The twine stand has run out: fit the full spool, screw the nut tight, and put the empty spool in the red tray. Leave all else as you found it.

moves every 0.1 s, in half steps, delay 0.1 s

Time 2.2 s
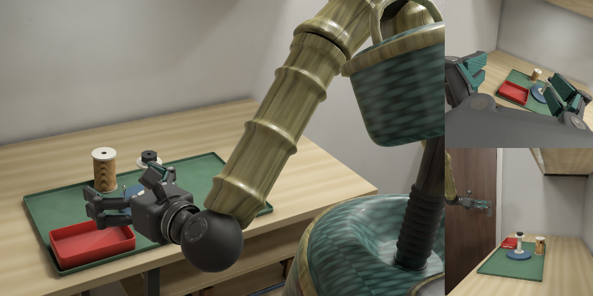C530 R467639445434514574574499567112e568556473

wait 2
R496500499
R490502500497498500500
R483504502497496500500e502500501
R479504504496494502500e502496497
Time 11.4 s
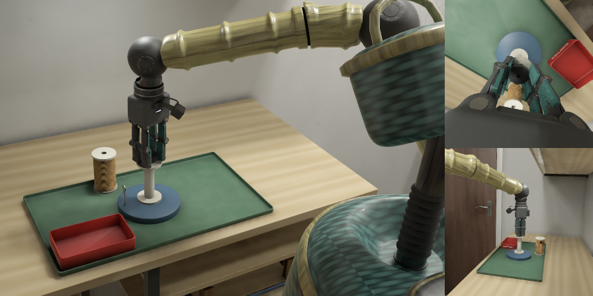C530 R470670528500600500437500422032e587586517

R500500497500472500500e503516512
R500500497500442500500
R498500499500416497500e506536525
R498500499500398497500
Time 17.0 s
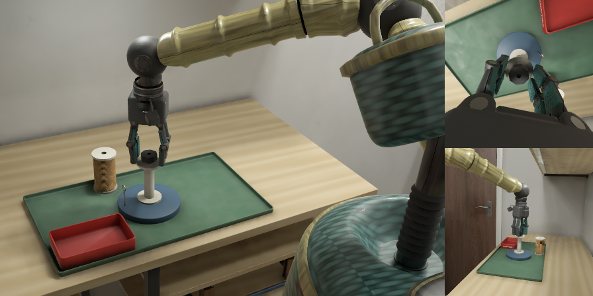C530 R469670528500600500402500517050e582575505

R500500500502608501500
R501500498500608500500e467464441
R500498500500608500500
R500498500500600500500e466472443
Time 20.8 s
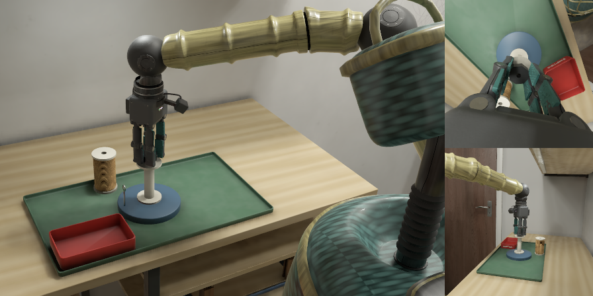C530 R470670528500600500473500404032e589592521

R498498499500398500500e503540525
R498498499498398499500
R500498500498396499500e500538520
R500498500500396500500e502540520
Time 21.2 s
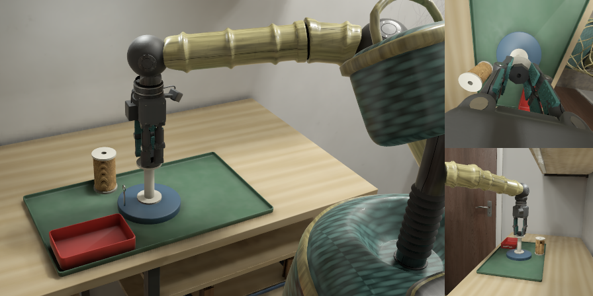C530 R470670528500600500548500412032e590601526

R500498500498398499500e501540518
R500498500498398499500
R498496499498396499500e497532513
R498496499498396499500
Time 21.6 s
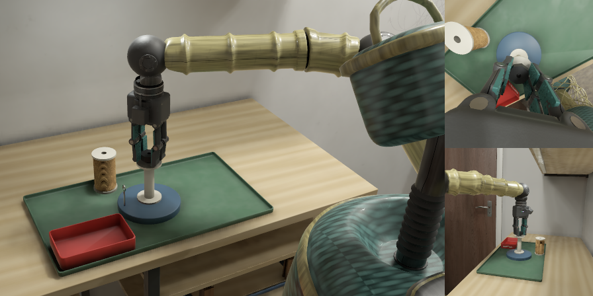C530 R470669528500600500596501473032e590609530

R498496499498398499500e496532512
R500496500500398497500
R500496500500396497500e494528508
R500494500501396498500
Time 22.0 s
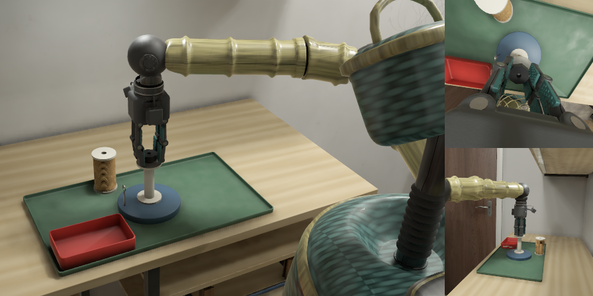C530 R470669528500600500587501549032e590615533

R500494500501396498500e495524506
R500494500501402498500
R500494500501424498500e495516504
R500494500501452498500
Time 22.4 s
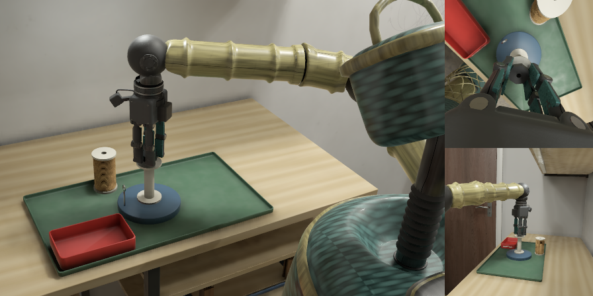C530 R470669528500600500528500596032e590621535

R500494500501476498500
hold
hold
R500494500501500498517
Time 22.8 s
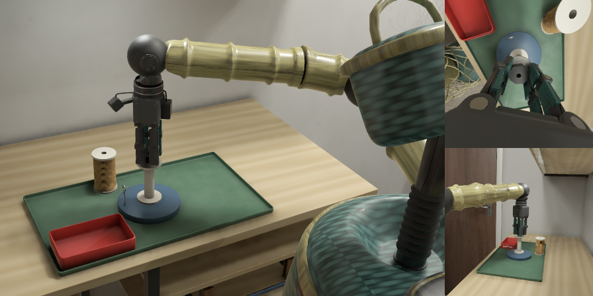C530 R470669528500600500505500600032e590623535

hold
hold
R500500497
R500502497500506500500
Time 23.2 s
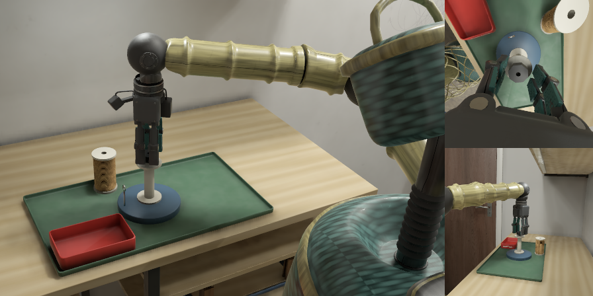C530 R470668528500600500504500600050e590623535

R501500498500534500500e501494498
R500500500500564500500
R498500499500586500500e502480494
R498500499500598500500e502480494
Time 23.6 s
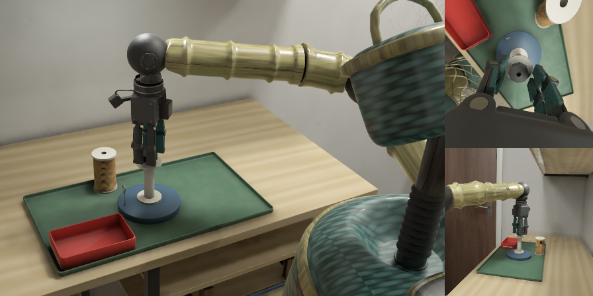C530 R470669528500600500530500596050e590621534

R500500500502602501500e503476492
R500500500502602501500
R501500498500602500500e502472491
R500498500500602500500
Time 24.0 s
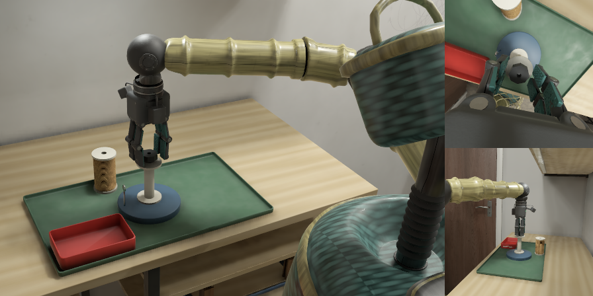C530 R470669528500600500588500548050e590615533

R500502500500604500500e501472488
R498498499502604501500
R498500499502602501500e500470487
R501498498500602500500
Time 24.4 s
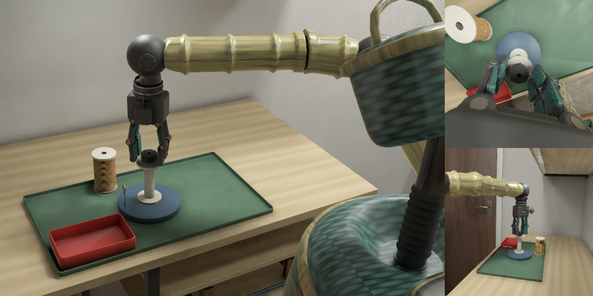C530 R470669528500600500596500472050e590608530

R502500501500602500500e499468484
R500498500500602500500
R500500500500604500500e498464480
R500498500502606501500e498464480
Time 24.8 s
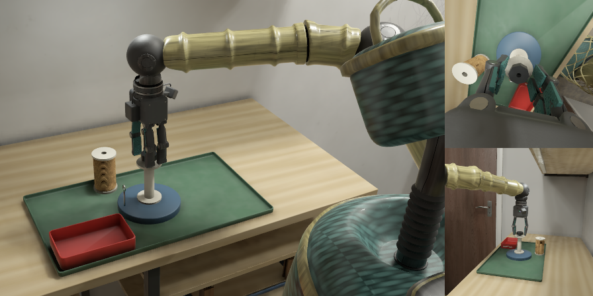C530 R470669528500600500548500412050e590601526

R500500500502608501500
R500500500500608500500e494458472
R500498497500608500500e491462473
R500500500500608500500
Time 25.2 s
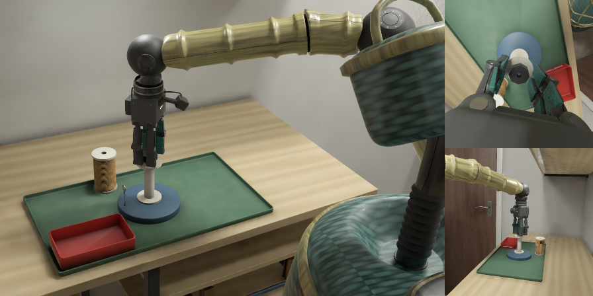C530 R470669528500600500469500405050e588592521

R500500500502608501500e489456466
R498498499502606501500
R500500500500606500500e483456459
R502500501500608500500e482458458
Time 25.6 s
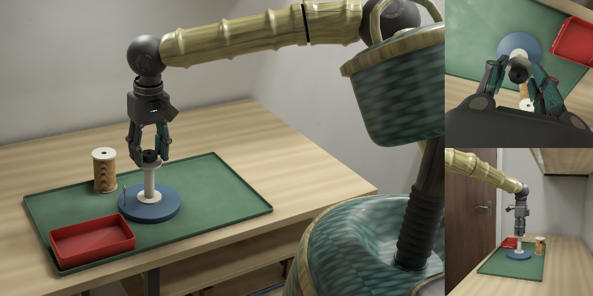C530 R469670528500600500409500459050e586582513

R500500500500608500500
R500500500500608500500e477458452
R500498497502608501500e477460452
R501500498502608501500
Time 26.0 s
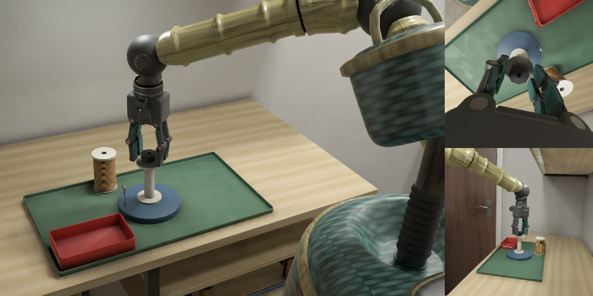C530 R469670528500600500408500539050e581573503

R500500500500606500500e467462441
R498498499500608500500e464468442
R500500500500598500500
R500500500500574500500e474480455
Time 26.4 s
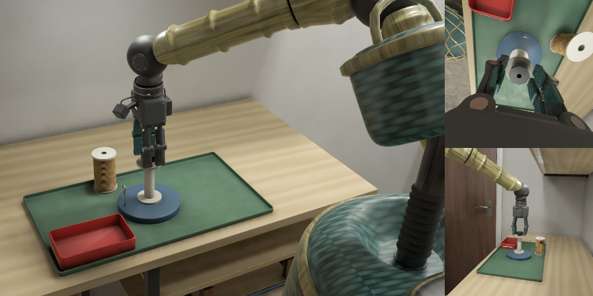C530 R469670528500600500467500594050e574565490

R500498500500546500500
R500500500500520500500
hold
hold
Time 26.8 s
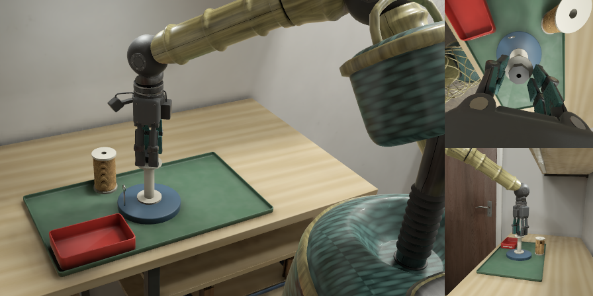C530 R469670528500600499505501600050e570562484

R500498500502500501472
hold
hold
hold
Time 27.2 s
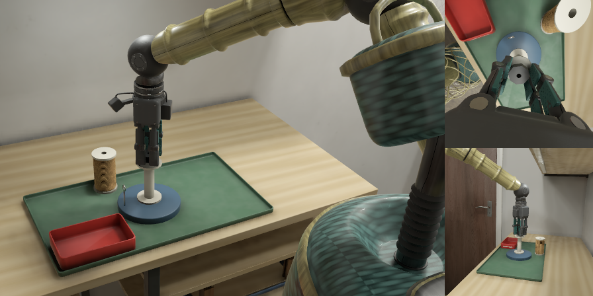C530 R469670528499600500505500600033e570561483

hold
hold
R500500500500474497500e510510520
R500500500500444497500
R500500500500420500500e529524550
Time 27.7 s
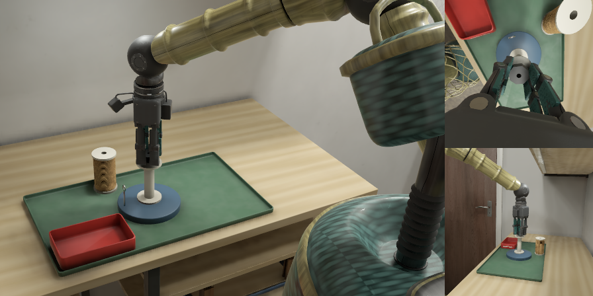C530 R469670528500600500497500600032e571562485

R501500498500406500500
R500500500498400499500e533534559
R500500500498396499500
R500500500498396499500e529542558
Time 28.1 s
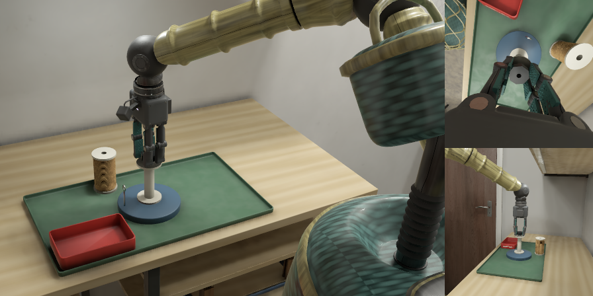C530 R469670528500600501435500576032e577568496

R500500500498398499500
R500500500498398499500e524544551
R500500500498398499500
R500500500498398499500e517548546
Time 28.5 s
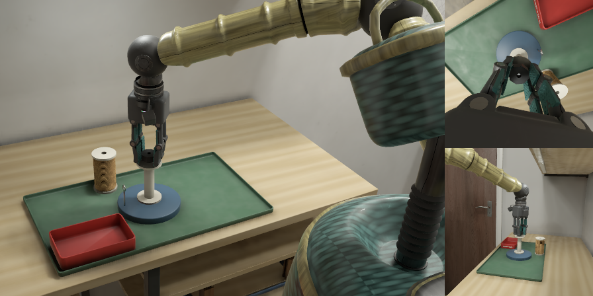C530 R469670528499600501400499508032e583576507

R500500500500398497500
R500500500500398497500e511546539
R500500500500398497500
R500500500500398497500e506544532
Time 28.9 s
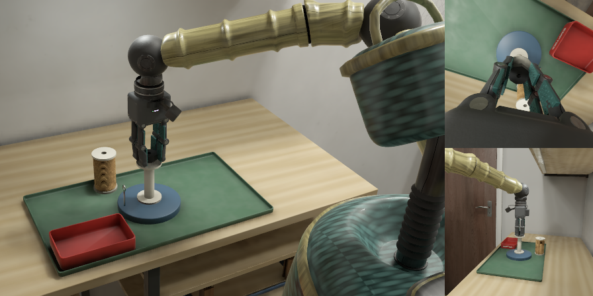C530 R470670528499600500424499435032e588586517

R500500500500396497500
R500500500500396497500e503542525
R500498500501398498500
R500498500501398498500e503540522
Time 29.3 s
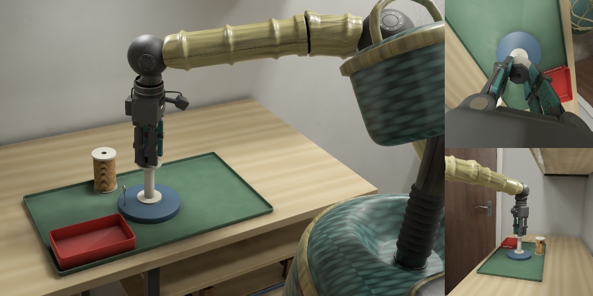C530 R470669528500600500492500400032e589596523

R500498500501398498500
R500498500500398500500e501534518
R500498500500398500500e501536518
R500496500500396500500e501534516
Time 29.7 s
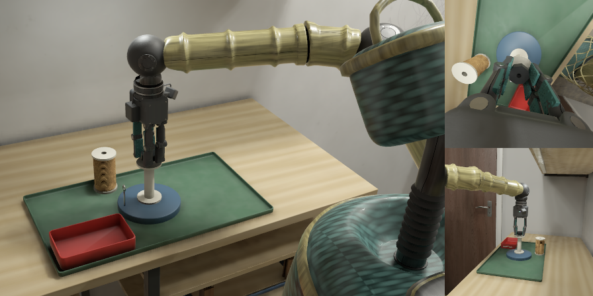C530 R470669528500600500565500424032e590604528

R500496500500396500500e499534514
R500496500500398500500
R500496500500398500500e497528510
R500496500501398498500e499532512
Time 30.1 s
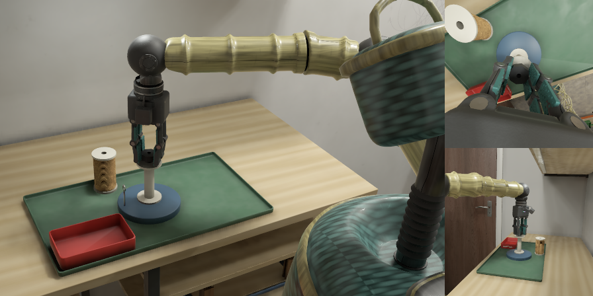C530 R470669528500600500600500492032e591611531

R500496500501396498500
R500494500501398498500e497524508
R500494500501398498500
R500494500501398498500e495522506
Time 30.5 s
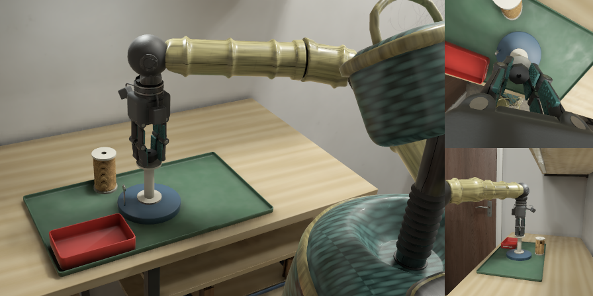C530 R470669528499600500576500565032e590618534

R500494500501402498500
R500494500501424498500e495516504
R500494500501450498500
R500494500501476498500
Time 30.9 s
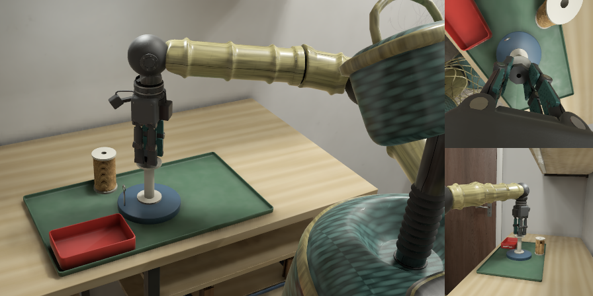C530 R470669528499600500517500599032e590623535

R500494500501492498500
hold
hold
R500494500501502498518
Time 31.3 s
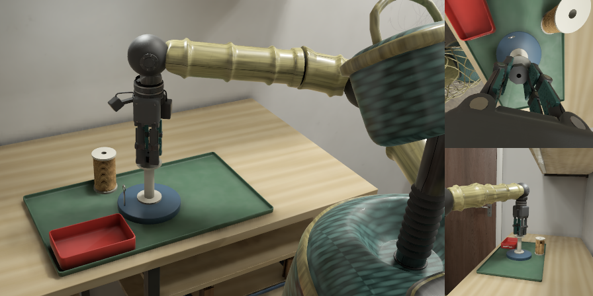C530 R470669528500600500505500600032e590624535

hold
hold
hold
R500502497500506500500
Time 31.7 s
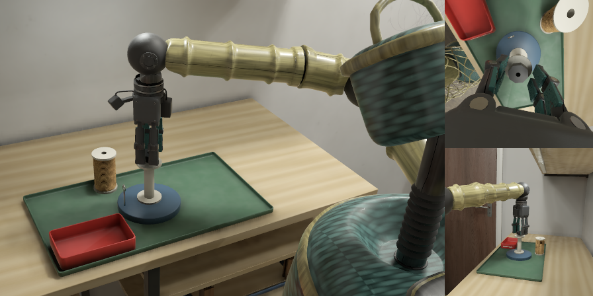C530 R470668528500600500506500600050e590623535

R500500497500532500500
R500500500500564500500e501486496
R498500499500586500500e501486496
R498502499500598500500e502480494
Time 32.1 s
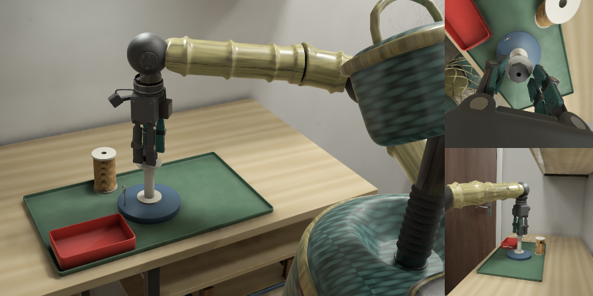C530 R470668528500600500530500595050e590621535

R500500500502602501500e503474492
R501498498502602501500
R501498498500602500500e500472490
R500500500500604500500
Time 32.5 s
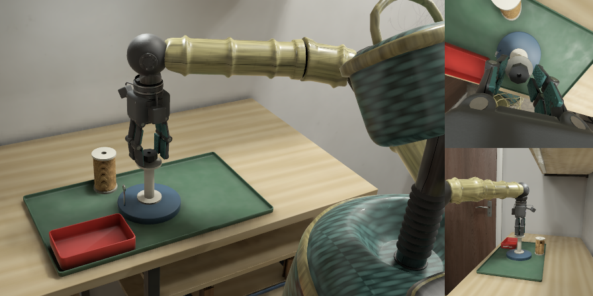C530 R470669528500600500588500548050e590616533

R500502500500604500500e500474490
R500498500500602500500
R500500500500602500500e498468486
R500498500502602501500e501468486
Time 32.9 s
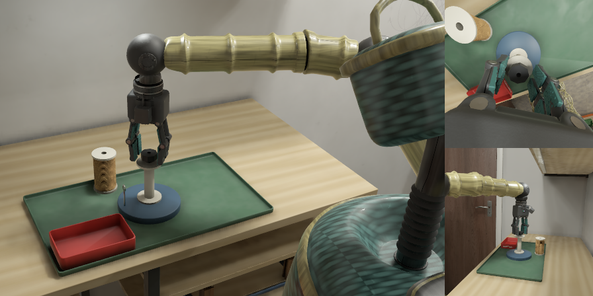C530 R470669528500600500596500471050e590609530

R498500499502602501500
R500500500500602500500e496464482
R500498500500604500500e498468483
R500498500500606500500
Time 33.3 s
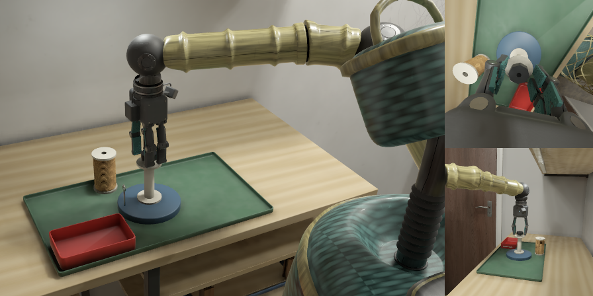C530 R469669528500600500548500412050e590601527

R501500498502608501500e496460476
R500498497502608501500
R500500500500608500500e491460473
R500500500500608500500
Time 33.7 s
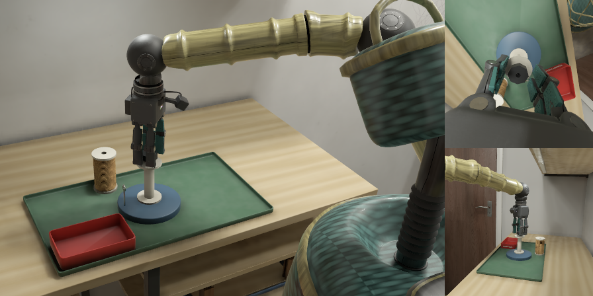C530 R470669528500600500468500405050e589592521

R500500500500608500500e489458469
R500498500500606500500
R500500500502606501500e484458462
R500500500502608501500
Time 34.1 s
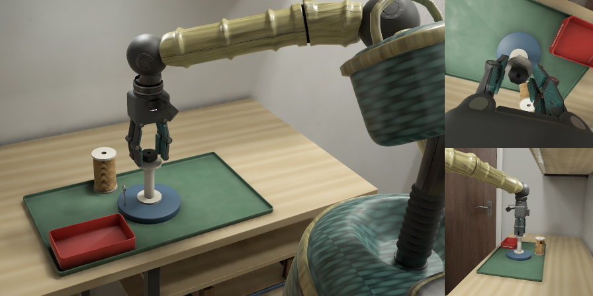C530 R470669528500600500409500459050e586583514

R500498500500608500500e480458454
R498498499500608500500
R500500500500608500500e475458450
R501500498502608501500e475462450
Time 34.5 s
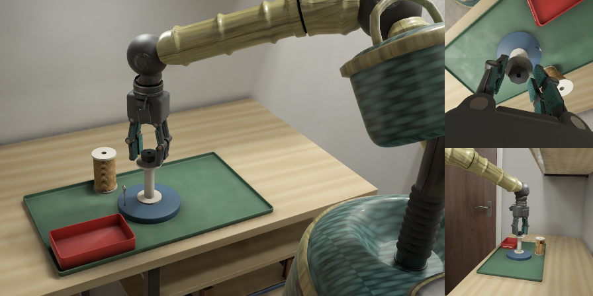C530 R469669528500600500408500540050e581573503

R500500500502608501500
R500500500500606500500e465466440
R498498499500596500500
R500500500500574500500e475478458
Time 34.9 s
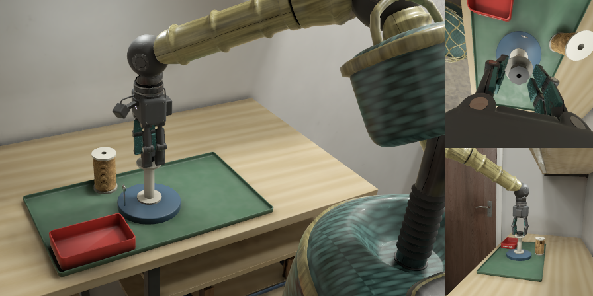C530 R469670528500600500467500594050e575565491

R503498500500548500500
hold
R498500499500504500500
hold
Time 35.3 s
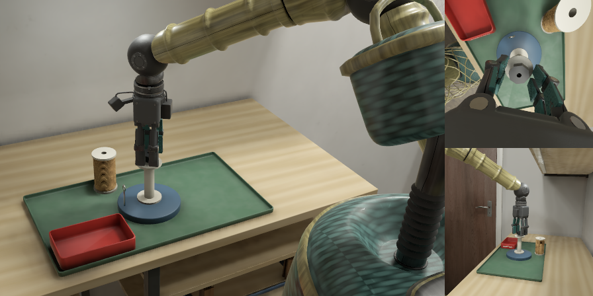C530 R470669527500600500506500600050e571562485

R500500500500500500472
hold
hold
hold
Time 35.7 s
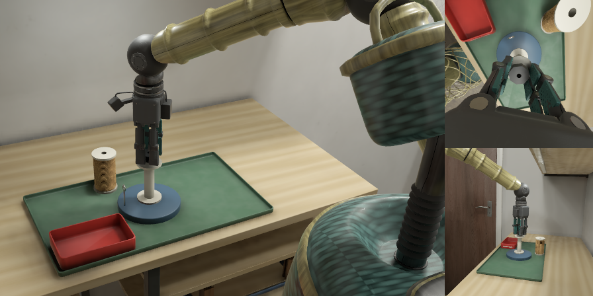C530 R469670528500600500506500600033e571562485

hold
hold
R500500500500472500500e511508519
R500500500500444500500
R500500500500422500500e529524548
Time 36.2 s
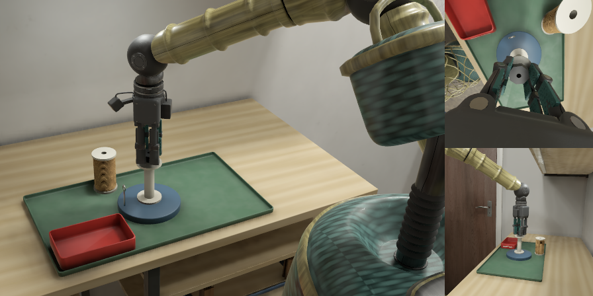C530 R469670528500600500498500600032e571562486

R498500499500406500500
R498500499500398500500e533536559
R498500499500396500500
R500500500500396500500e530540556
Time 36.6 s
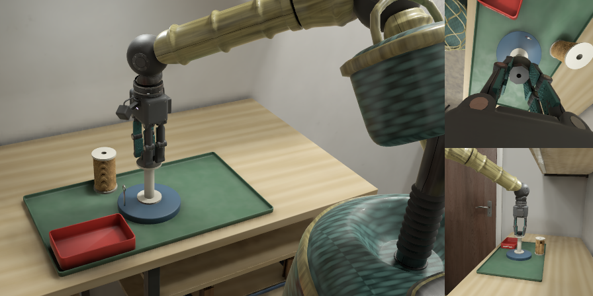C530 R469669528500600500436500577032e578568497

R501500498500398500500
R500500500498398499500e525544550
R498500499498398499500
R498500499498398499500e519546545
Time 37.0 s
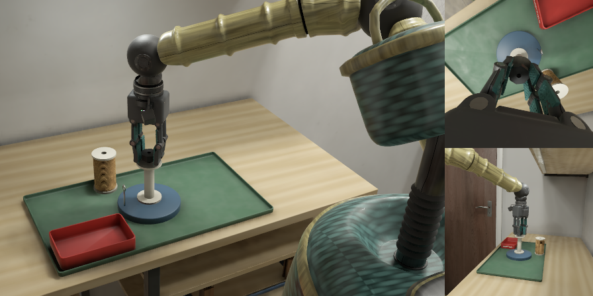C530 R469669528500600501400500509032e584577508

R498500499498398499500
R500500500498398499500e513548538
R500500500498398499500
R500500500498396499500e508544532
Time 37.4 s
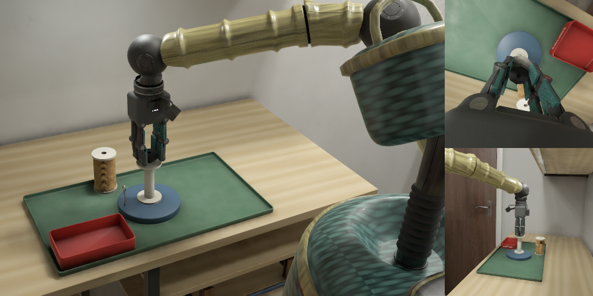C530 R470669528499600500423500436032e588587517

R500498500500396497500e507544531
R500498500500398497500
R500498500498398499500e504540524
R498498499500398500500e504542524
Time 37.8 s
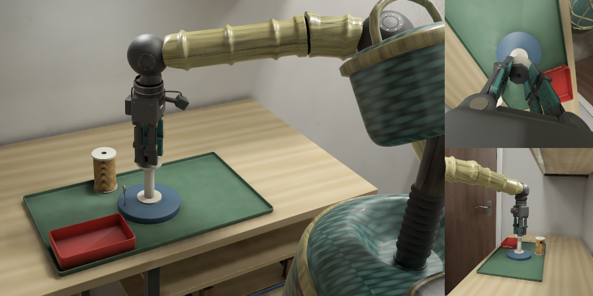C530 R470669528500600500491500400032e589596523

R500498500500398500500e501538521
R500498500498398499500e501536518
R500496500501398498500e499536517
R500496500501396498500
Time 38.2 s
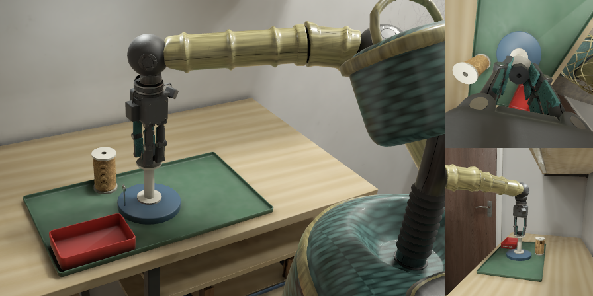C530 R470669528500600500564500423032e590604528

R500496500498396499500e496530512
R500496500501398498500e497534513
R500496500501398498500
R500494500500398497500e495528509
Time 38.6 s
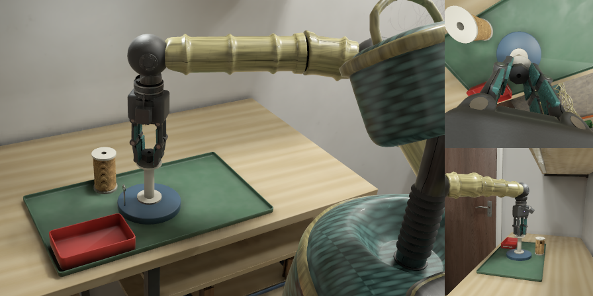C530 R470669528499600500600501491032e591612532

R500494500500398497500
R500494500500396497500e495522506
R500494500501396498500e495524506
R500494500501398498500e494522505
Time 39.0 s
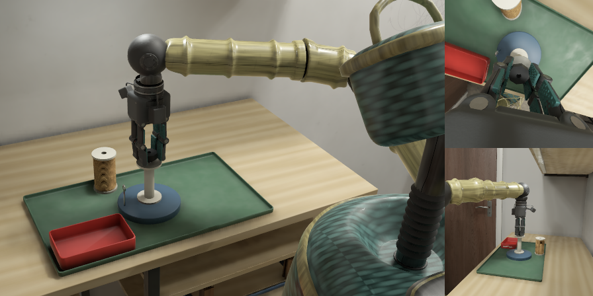C530 R470669528499600500576501564032e590619534

R500494500501402498500
R498492499501424498500e493512502
R498492499501452498500e494508501
R498500499500476500500e497504500
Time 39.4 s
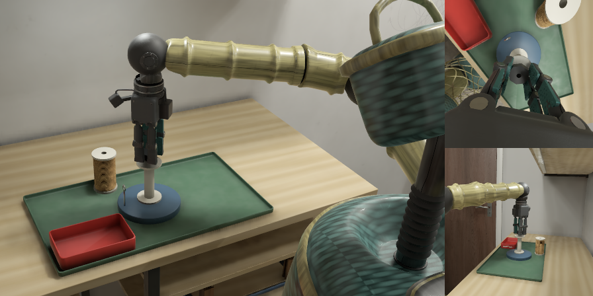C530 R470668528500600500517500599032e590623535

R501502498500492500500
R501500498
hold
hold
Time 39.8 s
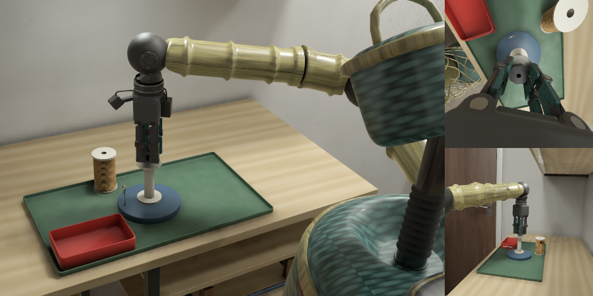C530 R470668528500600500506500600032e590623535

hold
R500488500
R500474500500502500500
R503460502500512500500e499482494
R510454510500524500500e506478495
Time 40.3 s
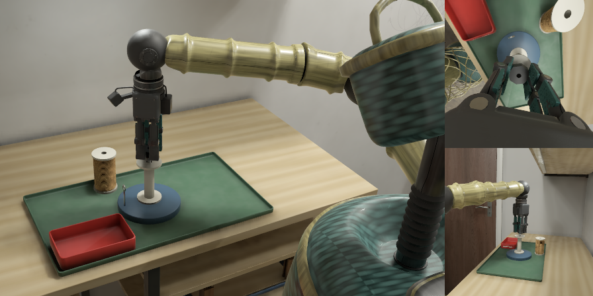C530 R470665528500600500507500600033e589622535

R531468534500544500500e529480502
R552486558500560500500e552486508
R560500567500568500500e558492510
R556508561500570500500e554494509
